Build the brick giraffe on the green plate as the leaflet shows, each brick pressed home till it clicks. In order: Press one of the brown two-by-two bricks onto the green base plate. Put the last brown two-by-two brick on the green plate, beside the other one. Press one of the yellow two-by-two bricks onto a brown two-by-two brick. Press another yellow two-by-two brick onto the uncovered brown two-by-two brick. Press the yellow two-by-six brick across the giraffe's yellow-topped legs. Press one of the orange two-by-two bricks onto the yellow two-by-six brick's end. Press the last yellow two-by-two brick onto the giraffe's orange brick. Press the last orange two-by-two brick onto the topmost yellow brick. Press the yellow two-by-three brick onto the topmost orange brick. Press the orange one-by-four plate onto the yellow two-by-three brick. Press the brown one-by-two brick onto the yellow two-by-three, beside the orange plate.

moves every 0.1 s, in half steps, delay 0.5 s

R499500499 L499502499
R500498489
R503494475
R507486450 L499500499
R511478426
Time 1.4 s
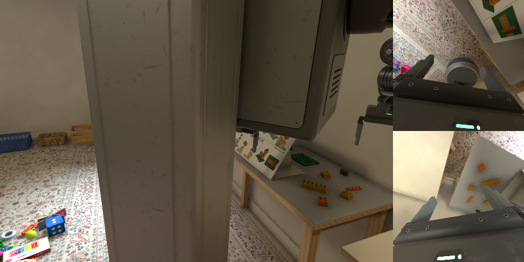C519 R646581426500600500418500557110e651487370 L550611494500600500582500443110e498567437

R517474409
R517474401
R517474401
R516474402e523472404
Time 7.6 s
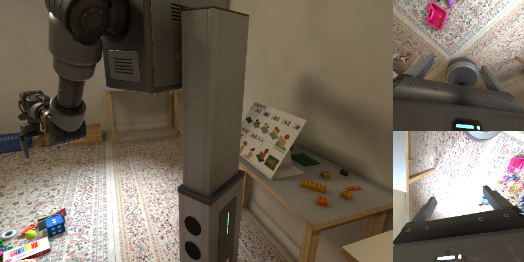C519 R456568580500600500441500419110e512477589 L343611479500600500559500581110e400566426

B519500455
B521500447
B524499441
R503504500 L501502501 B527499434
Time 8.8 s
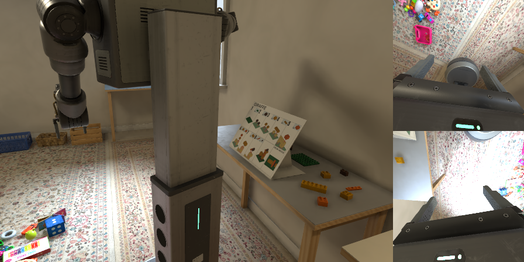C519 R489568599500600500418500442110e548477589 L350611540500600500582500558110e386566476

B541495408
B541495411
B543495411
B542495414
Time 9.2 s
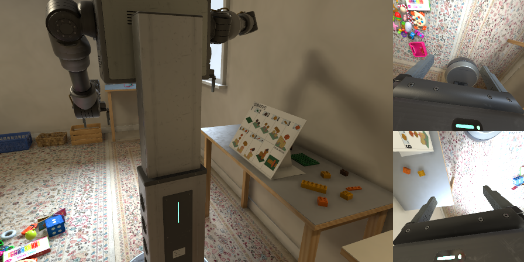C519 R522568606500600500406500466110e572477582 L371611587500600500594500534110e387566512

B542495414
B541495417
B540495422
B539495423
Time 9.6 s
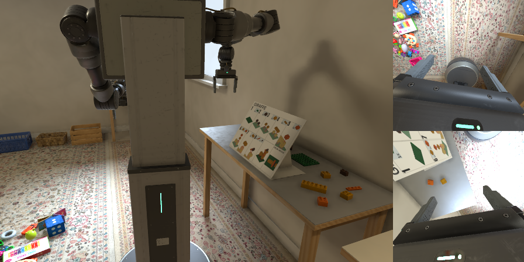C519 R550568604500600500401500489110e596477567 L399611621500600500599500511110e399566548

B537496427
B535496431
B534496434
B532496436
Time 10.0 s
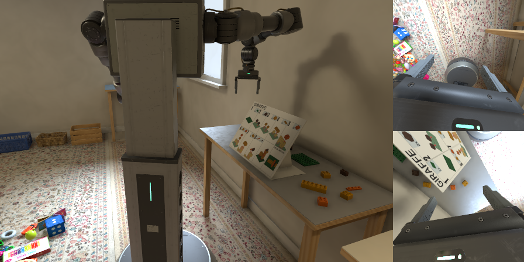C519 R579568595500600500401500515110e614477547 L438611650500600500599500485110e419566580

R500502500 B530497442
B527497448
L497500500 B524497454
B522497459
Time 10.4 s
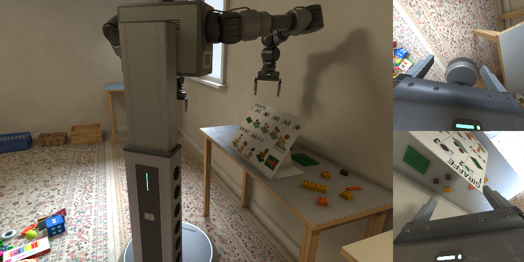C519 R605568579500600500408500540110e625477527 L482611669500600500592500460110e443566602

R497500500 B519498466
B516498472
B513498479
L497502500 B510498482
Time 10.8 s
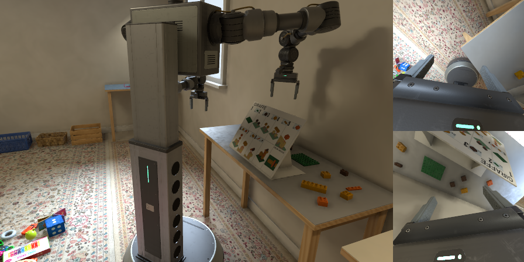C519 R619568566500600500416500554110e631477509 L512611674500600500584500446110e465566616

R499502501 L494502500 B507498488
L494502500 B504498493
R497500500
R497500500 L500502500
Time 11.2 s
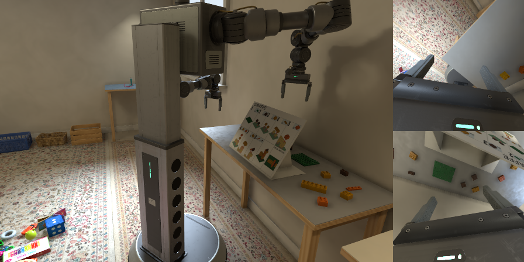C519 R628568556500600500423500564110e633477500 L535611675500600500577500436110e478566623

hold
hold
hold
hold
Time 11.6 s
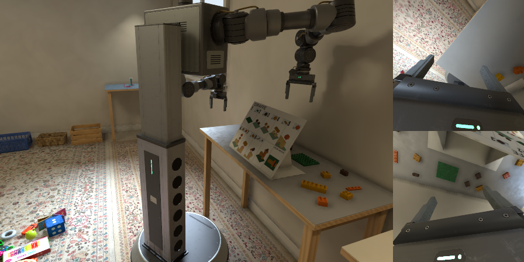C519 R630568554500600500424500565110e634477498 L539611676500600500576500435110e481567624

hold
hold
hold
R500504500 L500504500 B500500500
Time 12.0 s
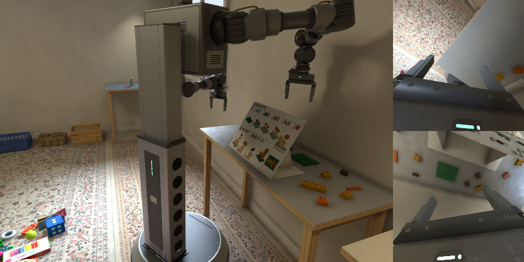C519 R630568554500600500424500565110e634477498 L539611676500600500576500435110e482566624

R500516500e500512500 L500516500e500514500
R500534500e499530499 L500534500e500532500
R500548500e500542500 L500548500e500544500
R500552500e500544500 L500552500e500544500
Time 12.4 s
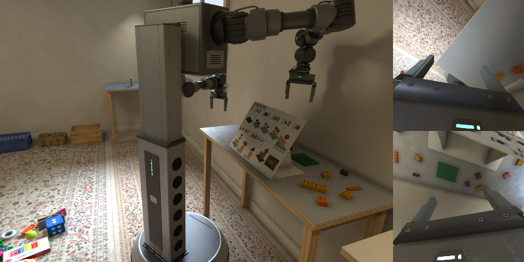C519 R630568554500600500425500566110e634477498 L539611676500600500575500434110e482566624

R500552500e500544500 L500552500e500542500
R500542500e500538500 L500544500e500540500
R500528500e500530497 L500528500e501538501
hold
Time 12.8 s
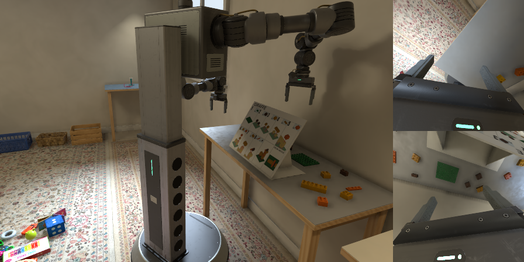C519 R630574554500600500425500566110e634483498 L539617676500600500575500434110e482572624

hold
L499502501
hold
L500504500
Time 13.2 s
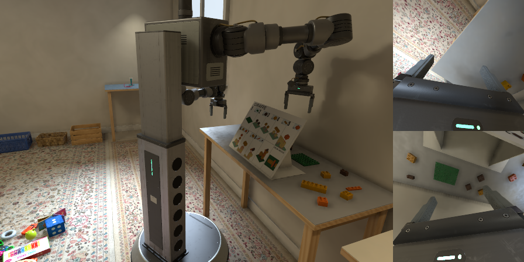C519 R630583554500600500425500566110e634492498 L539626675500600500576500434110e482581624

R500510503500500500460
R501522510500498500460
R504540518500496500460
R508562531500494500460
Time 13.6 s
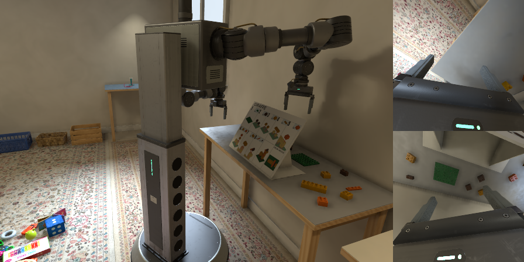C519 R630583554500600500425500566110e634492498 L539625676500600500575500434110e482581624

R511582540500492500469
R511590545500490500500
R511594545501490499500e496546561
R511594545501490499500e492548562
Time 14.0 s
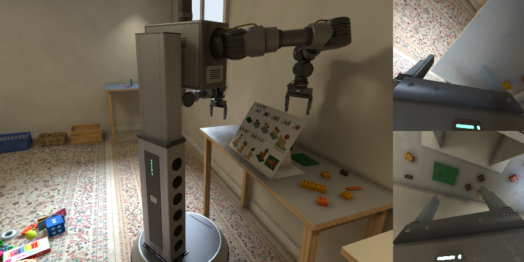C519 R631588556500600500423500564076e634494501 L539625675500600500575500434110e482581624

R513592544501492499500e489554562
R511592542501492499500e484556561
R510586538501492499500e482554558
R509576534501492499500
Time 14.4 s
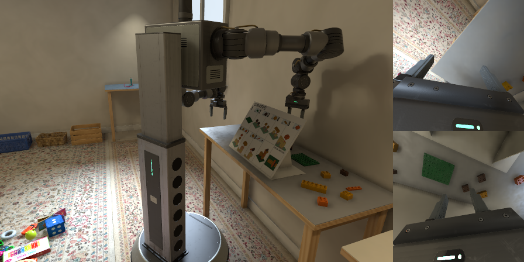C519 R633605565499600500419500559052e634504513 L539626676500600500575500434110e482582624

R507560524
R504540513501498499500
R501524507
R499512501
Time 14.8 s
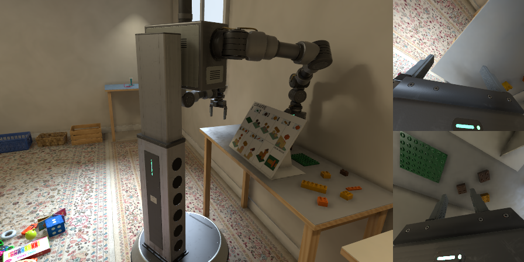C519 R635624574500600500416500554052e631516527 L539626676500600500575500434110e482582624

hold
hold
hold
hold
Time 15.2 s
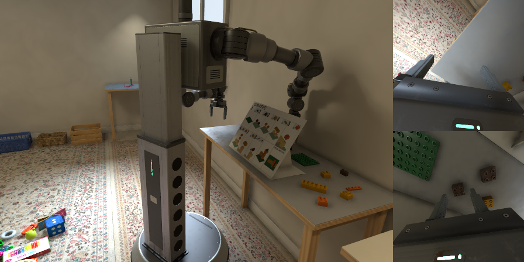C519 R636633577500600500415500552052e628523532 L539626676500600500575500434110e482582624

hold
R501504501
R503504503
hold
R500502500
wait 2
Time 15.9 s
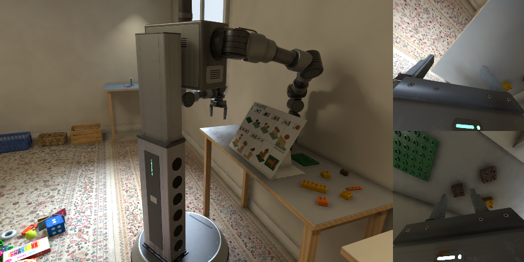C519 R636634577500600500415500552052e628524532 L539626676500600500575500434110e482582624

R500512500
R501522501
R501532501
R503534500
R501530499
R500520500
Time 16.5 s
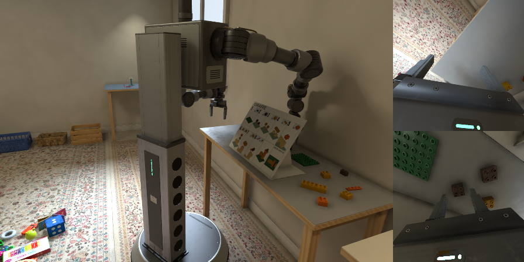C519 R637634577500600500415500552052e628524532 L539626676500600500575500434110e482582624

R499512501
hold
hold
R501502499500500500460
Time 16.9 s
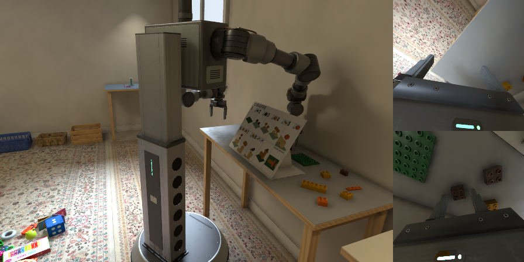C519 R637640578500600500415500552052e626529534 L539626676500600500575500434110e482582624

R501502499500500500460
R500502500500500500460
R500502500500500500460
R500502500500500500490
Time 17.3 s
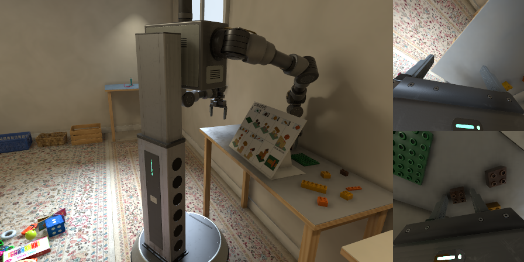C519 R637642578500600500415500552052e625530535 L539626676500600500575500434110e482582624

R500502500500500500490
R500502500500500500490
hold
hold
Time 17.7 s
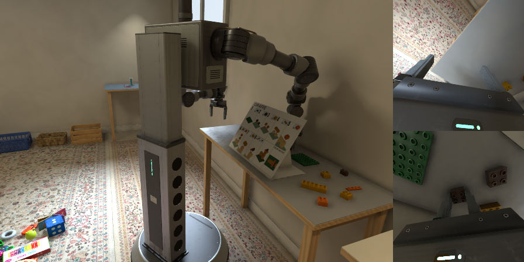C519 R637642578500600500415500552031e625530535 L539626676500600500575500434110e482582624

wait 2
R500486497500498500500
R501472493500496500500
R506466472500484500500e521458470
R508468446499470501500e525452452
R511478421499456501500e528464429
R514492407500448500500e524488408
R517500401500446500500e518494402
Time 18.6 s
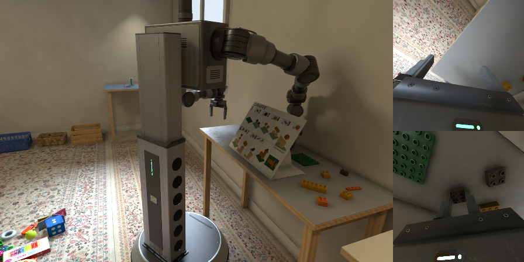C519 R637638577500600500413500550031e626528533 L539626676500600500575500434110e482582624

R518502400500446500500e513494405
R516502405500446500500e507494411
R516504411500450500500
R513510425500458500500
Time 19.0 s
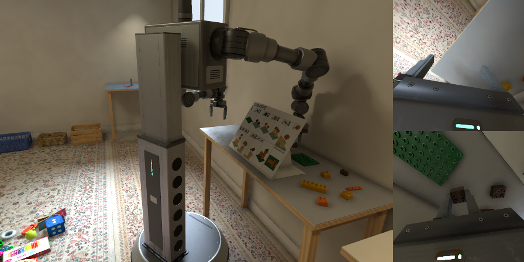C519 R639634562500600500403500523031e632522519 L539626676500600500575500434110e482582624

R508516441500466500500e496506448
R506518463499480501500
R504518484500492500500
R501512499
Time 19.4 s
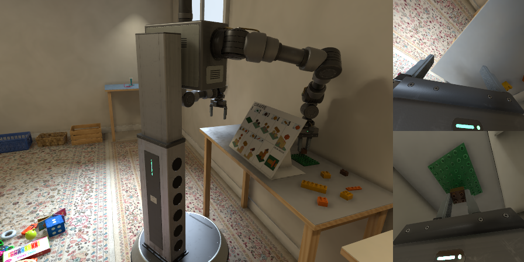C519 R643634541500600500401500485031e633521500 L539626676500600500575500434110e482581624

R500508500499498499500
hold
R500502500500500500500
hold
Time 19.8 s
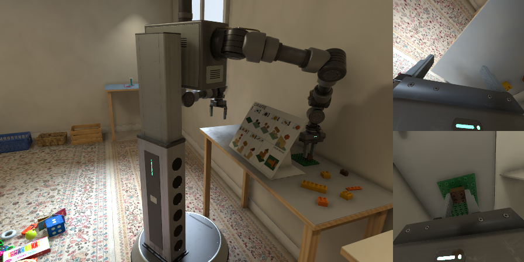C519 R644637533500600500405500469031e632522493 L539625675500600500575500434110e482581624

hold
hold
hold
R499506499
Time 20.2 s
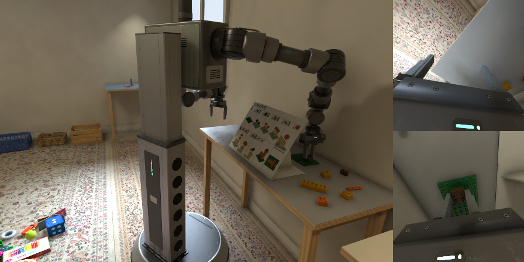C519 R644638533500600500405500468031e632523494 L539626676500600500575500434110e482581624

R499508499
R499508499
R500508500
R500508500
R500508500
R500512500
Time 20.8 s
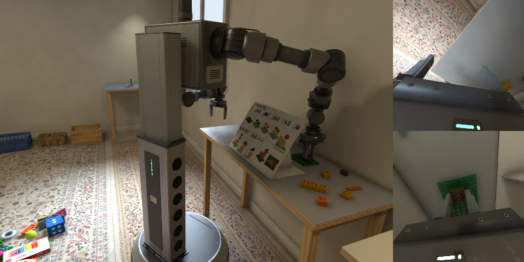C519 R644638533500600500405500468031e632523494 L539626676500600500575500434110e482581624

R500516500
R500522500
R500524500
R500524500
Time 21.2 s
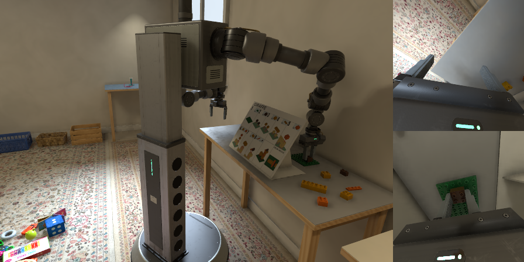C519 R644640533500600500405500468031e632524494 L539626676500600500575500434110e482581624

hold
hold
R500514500
R500504500
